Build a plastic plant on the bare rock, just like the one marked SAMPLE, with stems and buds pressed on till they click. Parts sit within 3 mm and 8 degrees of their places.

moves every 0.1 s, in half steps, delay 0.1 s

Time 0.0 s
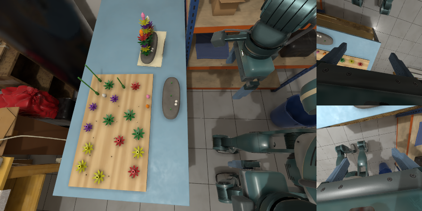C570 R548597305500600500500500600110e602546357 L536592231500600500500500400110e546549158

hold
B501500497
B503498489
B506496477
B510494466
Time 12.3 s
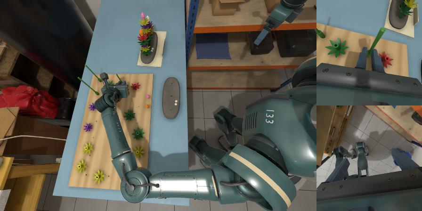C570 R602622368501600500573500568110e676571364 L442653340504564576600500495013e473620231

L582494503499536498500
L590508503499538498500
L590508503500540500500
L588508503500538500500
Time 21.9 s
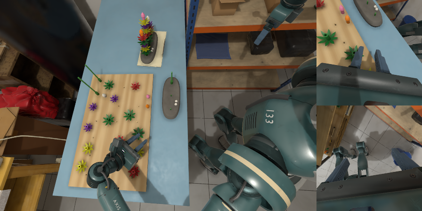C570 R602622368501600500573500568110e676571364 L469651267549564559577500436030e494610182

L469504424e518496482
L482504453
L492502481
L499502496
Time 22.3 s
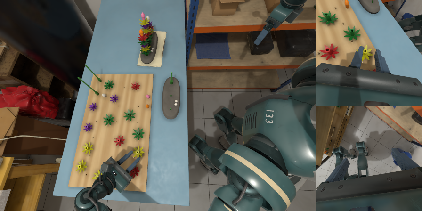C570 R602622368501600500573500568110e676571364 L462652251548564560577501437030e498608178

L500500500498498501500
hold
L500500500500500500500
hold
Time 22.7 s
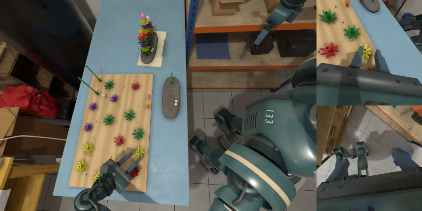C570 R602622368501600500573500568110e676571364 L462652251548564559578500437030e499608178

hold
L500514513
L500530521500502500500
L503536524
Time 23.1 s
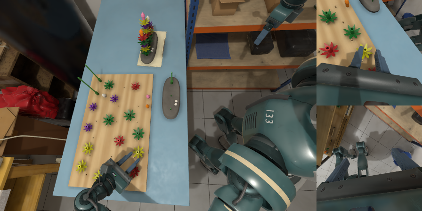C570 R602622368501600500573500568110e676571364 L462653251548564560577500437030e498609178

L506530519500502500500
L508524514
L509522510
L506512507
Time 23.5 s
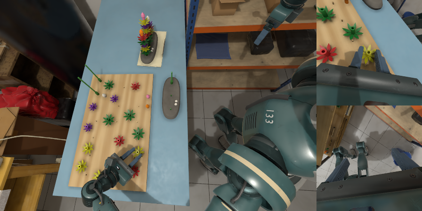C570 R602622368501600500573500568110e676571364 L463660255549564559576500436030e496610180

hold
hold
L499500498500500500470
hold
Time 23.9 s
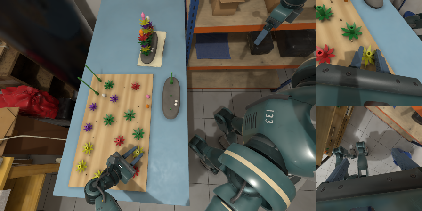C570 R602622368501600500573500568110e676571364 L464661256549564559576500436030e496610181

hold
hold
hold
hold
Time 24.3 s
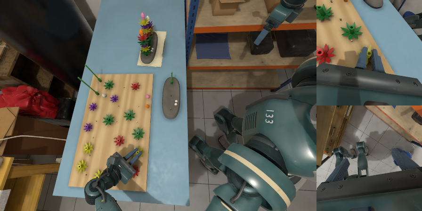C570 R602622368501600500573500568110e676571364 L464661256549564559576500436013e496610180

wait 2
L499476502
L502452506
L512438526
L521440552500502500500
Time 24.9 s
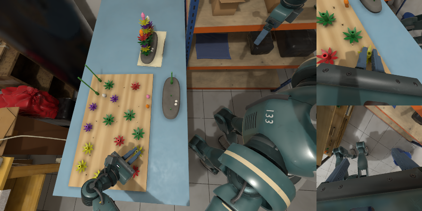C570 R602622368501600500573500568110e676571364 L464655257549564559577500436013e496610180

L531450578
L537464591500502500500
L541472596500502500500
L541474598502502499500
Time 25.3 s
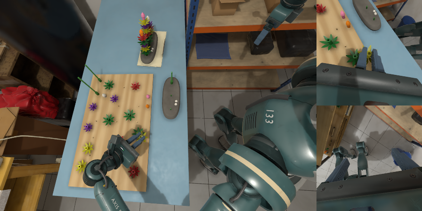C570 R602622368501600500573500568110e676571364 L471646274550565558576500435013e493611184

L541474598502502499500
L541474596500502500500
L541472598500502500500e460512564
L541472598e462502569
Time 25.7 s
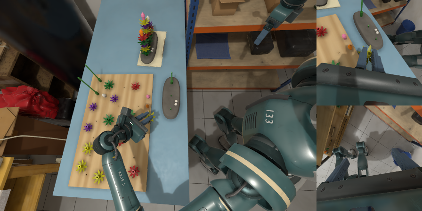C570 R602622368501600500573500568110e676571364 L480640294551565557574500433013e485615194

L541474596500502500500
L541474598
L539474599502502499500
L539474597502502501500
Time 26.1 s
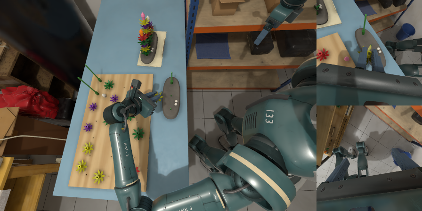C570 R602622368501600500573500568110e676571364 L488634315552565556573499432013e477616211

L535478586
L531480572500502500500
L519488542
L507494517
